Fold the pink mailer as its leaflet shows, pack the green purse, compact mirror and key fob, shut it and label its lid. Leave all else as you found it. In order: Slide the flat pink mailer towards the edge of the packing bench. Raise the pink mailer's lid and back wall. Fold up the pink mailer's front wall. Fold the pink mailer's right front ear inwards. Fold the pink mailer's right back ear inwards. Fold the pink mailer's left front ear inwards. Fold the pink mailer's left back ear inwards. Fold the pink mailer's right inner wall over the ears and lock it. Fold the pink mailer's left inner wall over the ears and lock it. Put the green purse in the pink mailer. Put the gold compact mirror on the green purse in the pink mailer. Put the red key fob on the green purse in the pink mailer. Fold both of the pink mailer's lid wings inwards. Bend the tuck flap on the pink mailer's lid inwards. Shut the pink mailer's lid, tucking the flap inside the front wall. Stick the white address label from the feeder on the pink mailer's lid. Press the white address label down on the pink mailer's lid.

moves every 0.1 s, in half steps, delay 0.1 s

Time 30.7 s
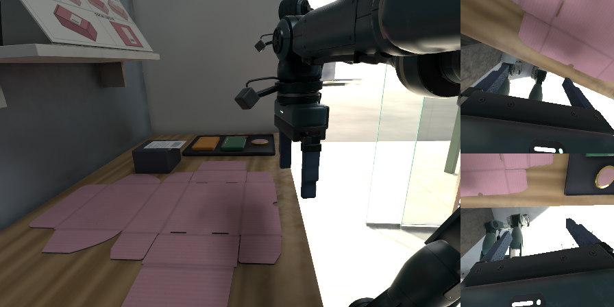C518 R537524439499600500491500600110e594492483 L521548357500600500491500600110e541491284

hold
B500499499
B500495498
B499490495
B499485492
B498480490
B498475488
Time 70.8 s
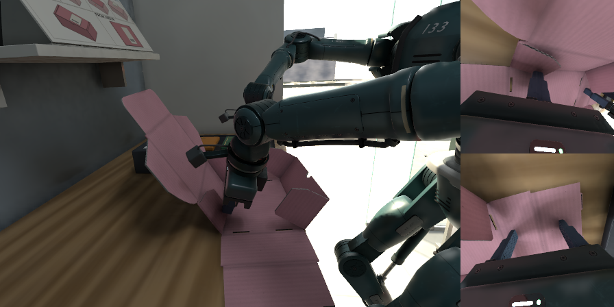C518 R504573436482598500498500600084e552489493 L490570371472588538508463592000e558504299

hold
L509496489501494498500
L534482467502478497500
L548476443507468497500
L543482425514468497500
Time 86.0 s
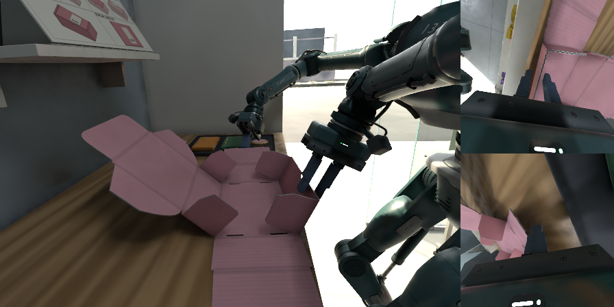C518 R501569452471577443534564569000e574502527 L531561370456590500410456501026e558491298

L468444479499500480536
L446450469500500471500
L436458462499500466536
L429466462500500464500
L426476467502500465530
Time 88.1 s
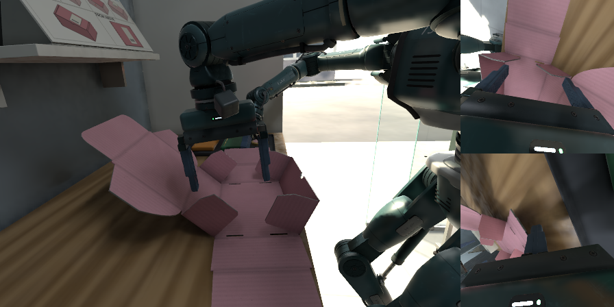C518 R501569452471577443534564569000e574502527 L493548355511599500401511500110e548485311

L496524502
L497526501
L500520500
L500518500
L502516501
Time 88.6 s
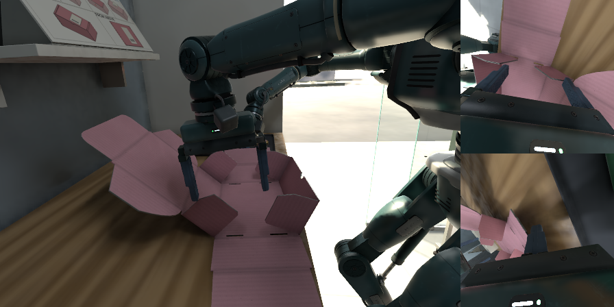C518 R501569452471577443534564569000e574502527 L493553355511599500401511500110e548487312

L513510499
L526508498
L533506498
L534508499
L534508499500500493500
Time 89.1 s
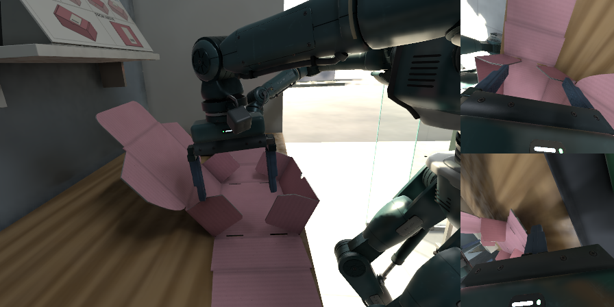C518 R501569452471577443534564569000e574502527 L498553355509600500400509500110e550487308

L534510499
L533514498
L533516498
L531518497
L527520499499502497497e509498489
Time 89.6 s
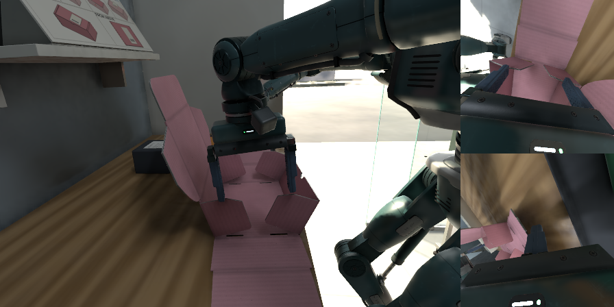C518 R501569452471577443534564569000e574502527 L506554355510600500400510500109e554488304

L517520500500500500500
L507518500499500502490
L499516502
L497514505500500500488
L496516507
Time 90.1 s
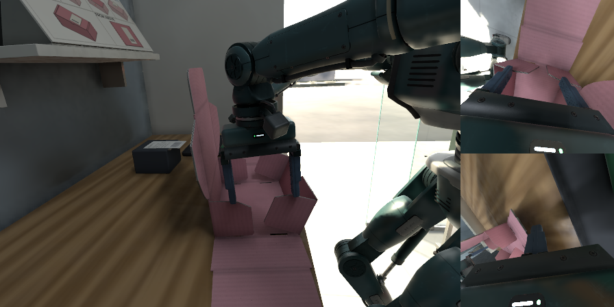C518 R501569452471577443534564569000e574502527 L507555356508600500400508500092e555487303

L494516508500500500484
L492516509499502502500
L492516509501502503484
L491516506501500506500
L497514505501500506490
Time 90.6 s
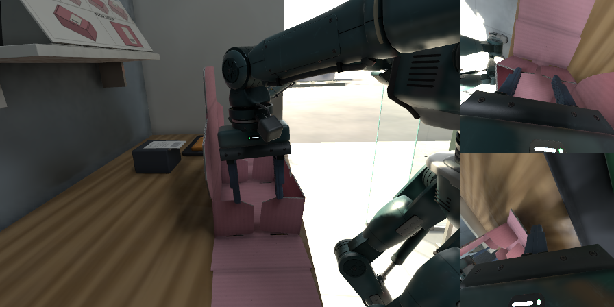C518 R501569452471577443534564569000e574502527 L505557358505600500400505500059e553487304

L497516501499500504500
L500516500499500504500
hold
hold
hold
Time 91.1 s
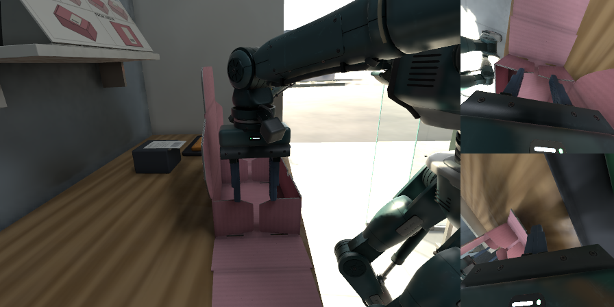C518 R501569452471577443534564569000e574502527 L504557358500600500400500500051e554488304

hold
R493478488501498498500
R490454476 L503516499
R490442464500498500500e485466487 Le497508501
R497446462500498500510e484466484
R499450458497498501507e487472487
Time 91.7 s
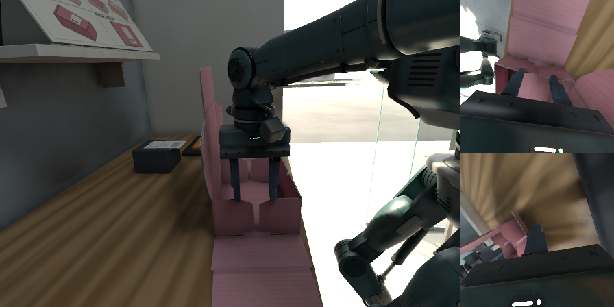C518 R500558446472577443533564570000e571496525 L504557358499600500400499500052e554488304

R501452455494498501515
R503456449493496503500
R504462445493494503525
R502470439493494503500
R501480438493492503520
